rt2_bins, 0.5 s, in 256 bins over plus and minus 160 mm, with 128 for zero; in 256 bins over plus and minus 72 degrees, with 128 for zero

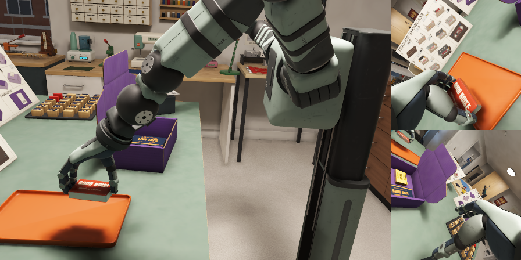R 467 -292 239, 21 14 -97, 78 57 25, 81, tips 13 -10 103, 18 88 105, 4 89 106, -11 90 102. L 489 382 101, -1 0 -100, -100 3 1, 70, tips 13 3 104, 18 -80 105, 4 -80 105, -11 -81 102. Base. Camera 251 923 442, 8 -93 -36, -99 -10 5

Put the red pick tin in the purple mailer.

0 128 128 128 128 128 128 0 128 128 128 128 128 128 128 128 128 128 128 128 104 47 135 128 127 59 80 128 128 128 128 128 128 128 128 128 128 128 128 128 128 128
